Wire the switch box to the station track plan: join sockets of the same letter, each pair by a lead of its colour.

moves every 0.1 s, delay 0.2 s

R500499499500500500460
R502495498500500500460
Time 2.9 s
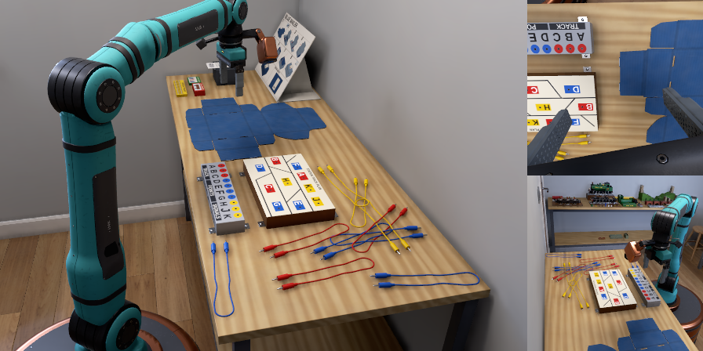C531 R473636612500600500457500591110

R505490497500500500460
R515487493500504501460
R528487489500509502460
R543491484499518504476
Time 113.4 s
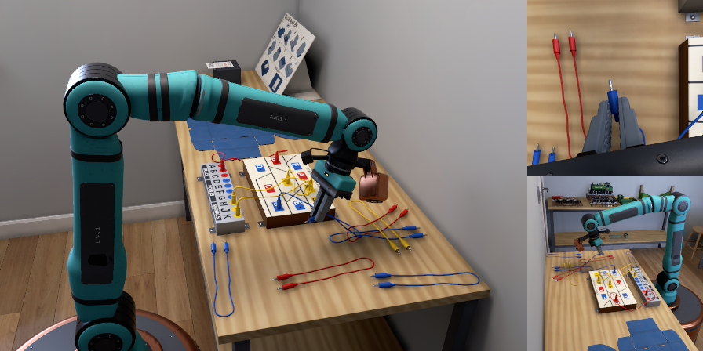C531 R528676500468593484458501591010

R437483549513506472500
R437488549513506470500
R438492548513506470500
R443496545512505471500
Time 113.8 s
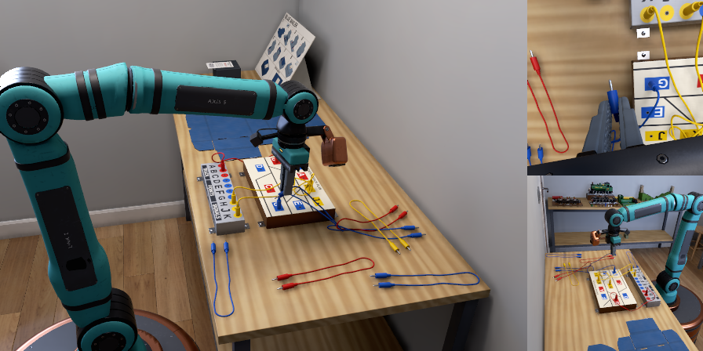C531 R508666517497600497464502593010

R449499540511504474500
R455502536510504476500
R460506533509504477500
R463510531508504477500
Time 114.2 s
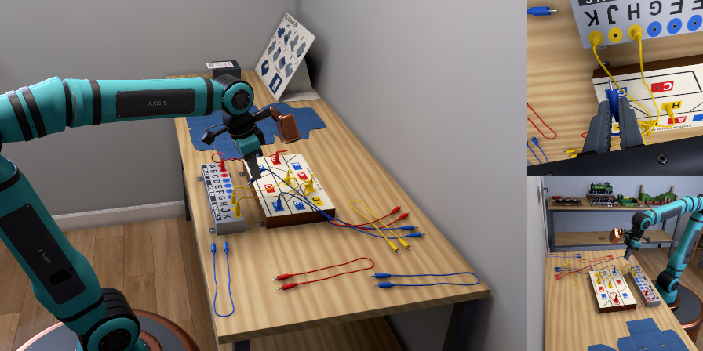C531 R492664530525597506470502595010

R467515528507503478500
R475523523507503481500
R485530516505502485500
R496532509504501491500
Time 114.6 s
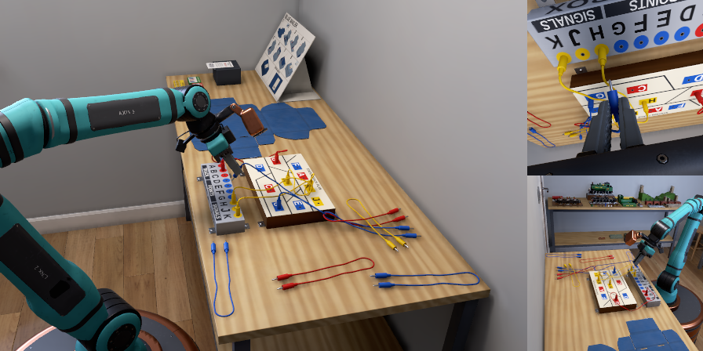C531 R479667541552585512475502597010

R502529503
R504520500
R503512498
hold
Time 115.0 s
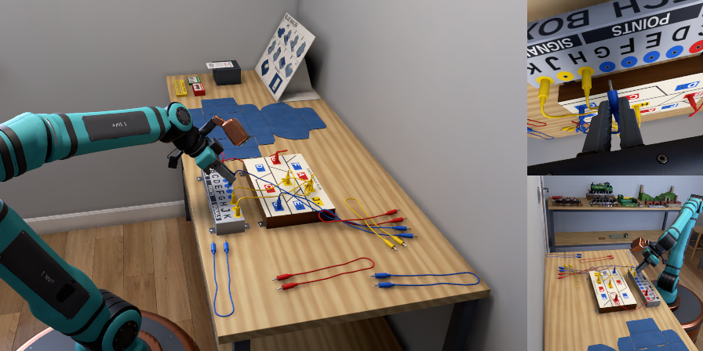C531 R476676545562577514477500597010

hold
hold
hold
hold
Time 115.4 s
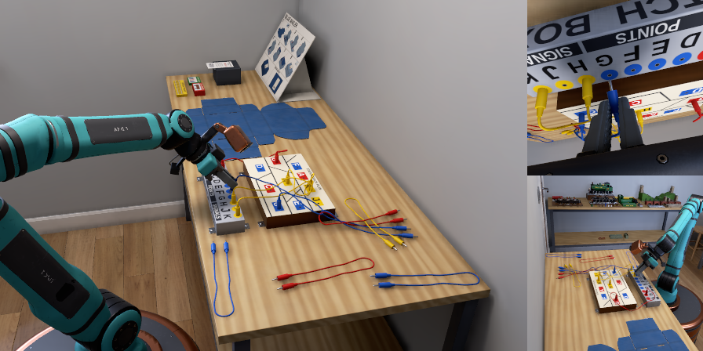C531 R477679545562577515477500597010

hold
hold
R500500500
R501503501
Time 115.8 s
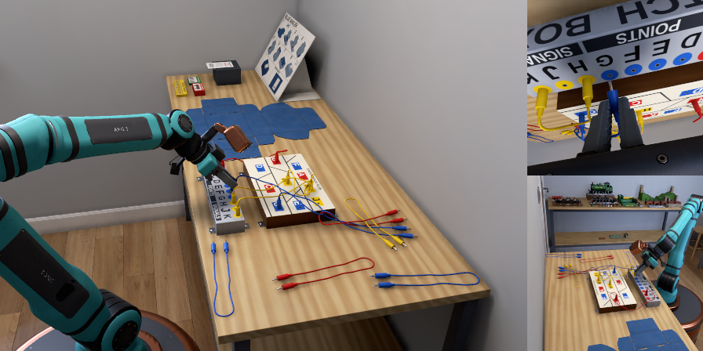C531 R477679545562577515477500597010

R503506501
R504507501
R504507501
R503505501
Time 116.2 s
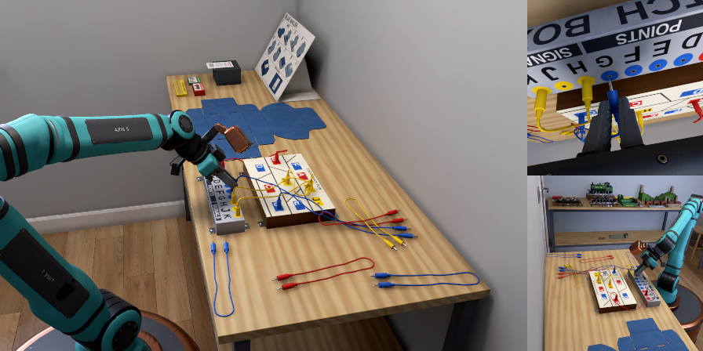C531 R477680545562577515477500597010

R502504501
R501503500
R499503500
R497503499
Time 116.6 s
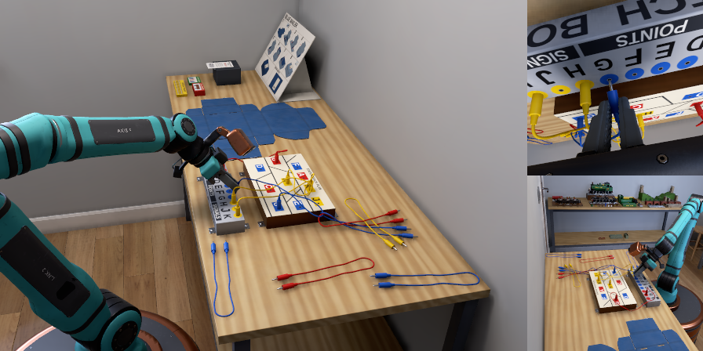C531 R479682545562577515477500597011

R495502498
R493503498
R492503498499500501500
R492503498
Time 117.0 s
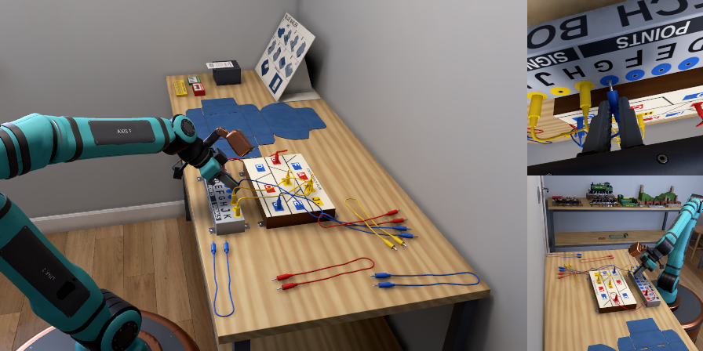C531 R479683545563576515477500597011

R493503498
R493503498
R494503498
R495503499
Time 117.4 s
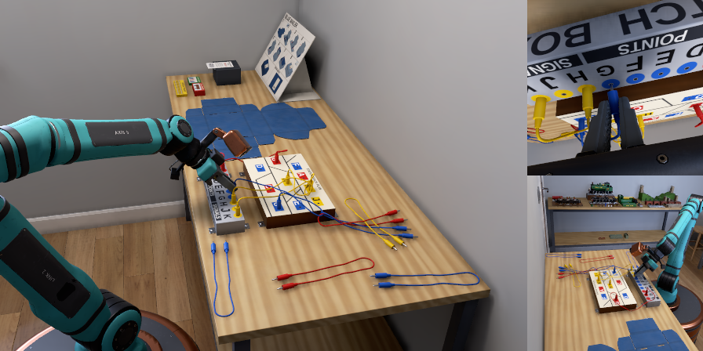C531 R477683545563576515477500597011

R497503499
R498505499
R499508499
R499511500
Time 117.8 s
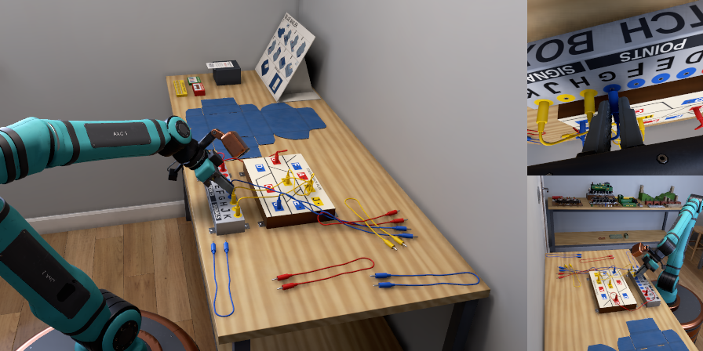C531 R475684544563576515477501597011

R499514500
R499514500
R499513500
hold
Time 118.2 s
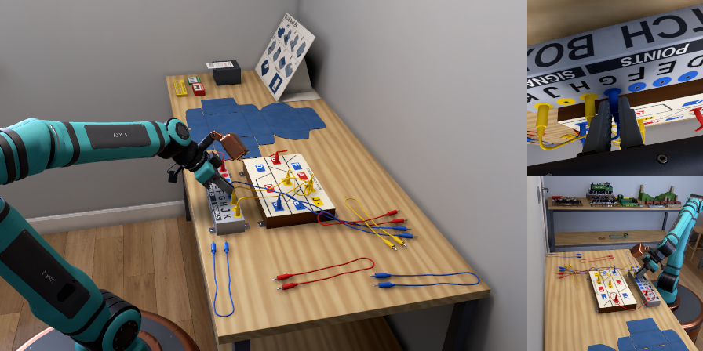C531 R475685544564576515477500597010

hold
hold
hold
R499505500
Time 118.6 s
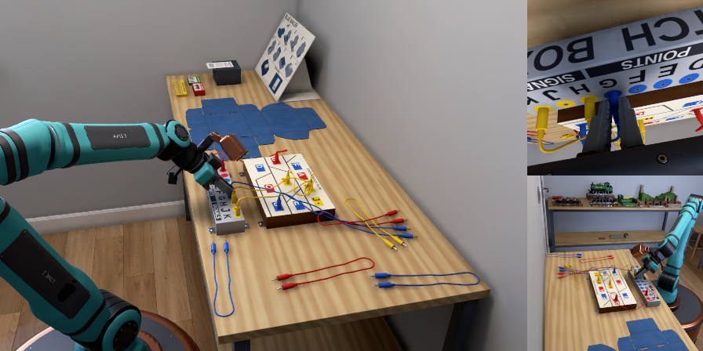C531 R475686544565575515477500597010

R499501500499500503510
R499500500499500503508
R500498500
hold
R499496499
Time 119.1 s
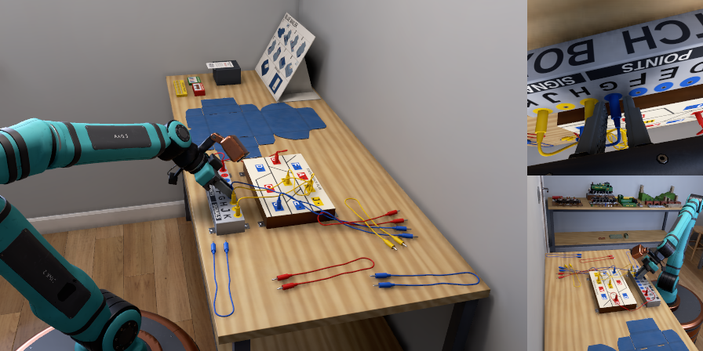C531 R475686544563576515477501597018

R494492498
R489486497
R483477496
R482470495
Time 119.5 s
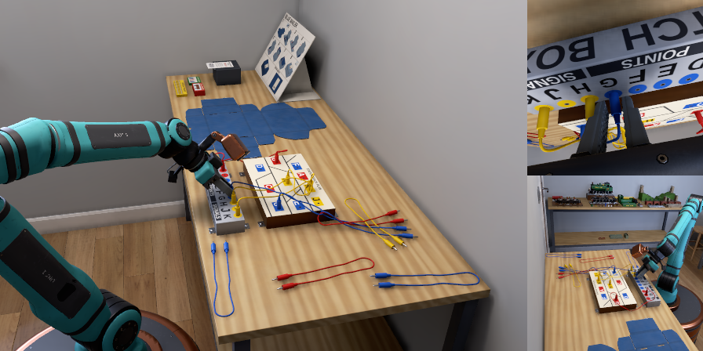C531 R475685544562577514477501597018

R490464493
R502462491500498501500
R516468490499493503500
R526476490498487505500
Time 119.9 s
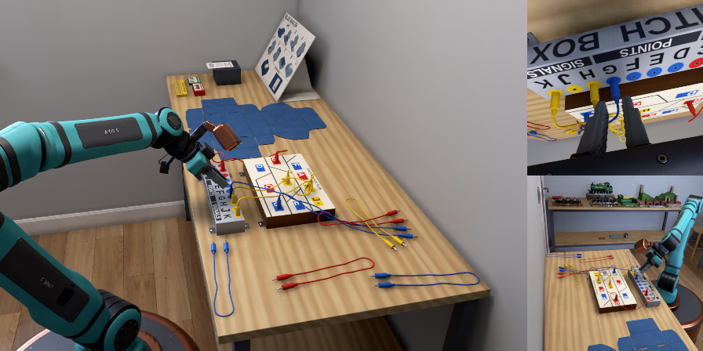C531 R471676543562577515477500597018

R532483490497483506500
R535487490496479507500
R537490491496477508500
R538492491495475509500
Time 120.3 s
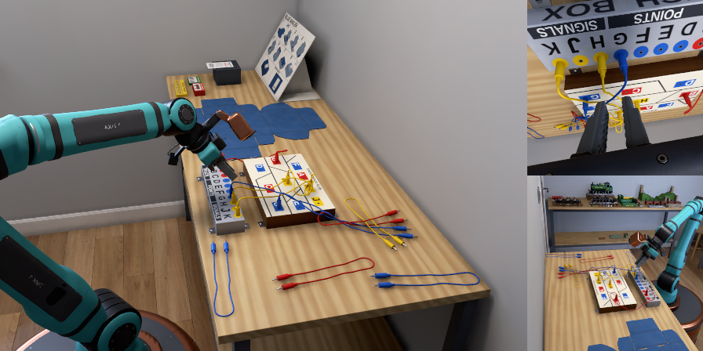C531 R478669539555581521464501593018

R541494490494472509500
R544495489492469509500
R548497488491466509500
R551497488489463510500
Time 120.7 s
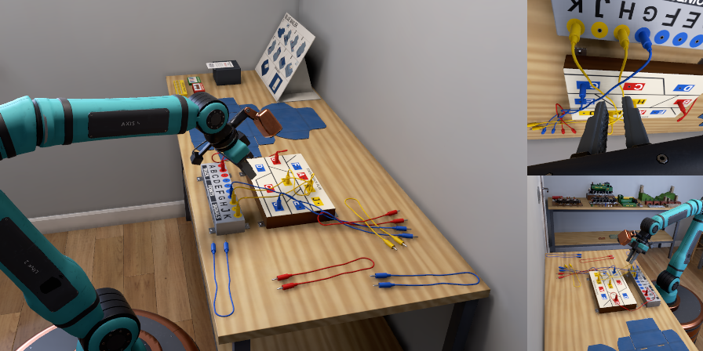C531 R490667536540587529441501581018

R553499487487461509500
R554500487485460508500
R554501486484459507500
R554501486483459505500
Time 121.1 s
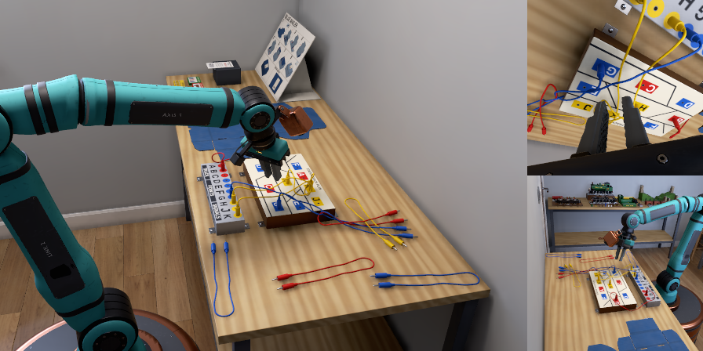C531 R505666532519594529414501552018

R554502486483459504500
R553503486483459502500
R553504487483460500500
R552504487483460498500
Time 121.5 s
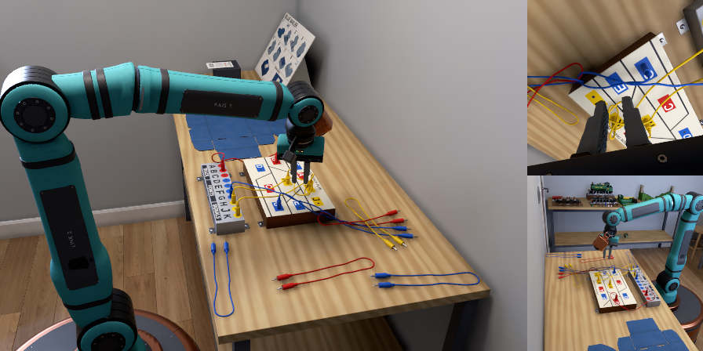C531 R522667528503599517401501510018

R552504487483460496500
R552505487483459494500
R551506487484459492500
R551507487485459490500
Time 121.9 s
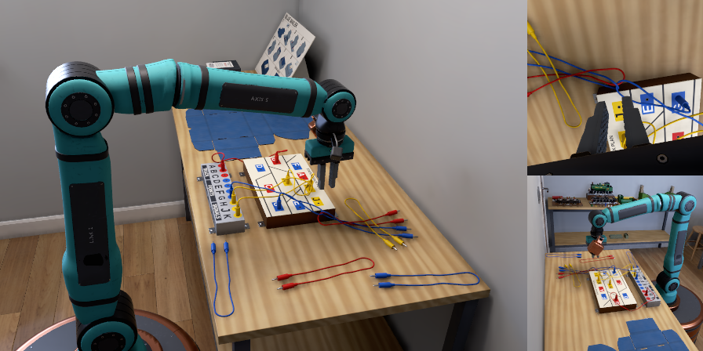C531 R537668524500600502404501472018

R550508488486459489500
R550508488487459487500
R549510489488460486500
R549511489490460485500
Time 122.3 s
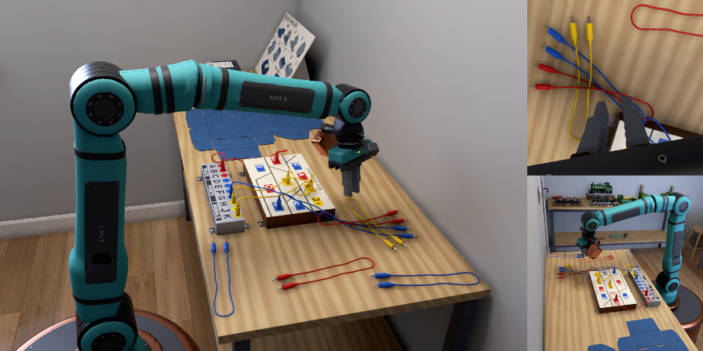C531 R554671519514598487429500430018

R546513489492462485500
R542515490495466486500
R536516491497472488500
R530516493498480491500
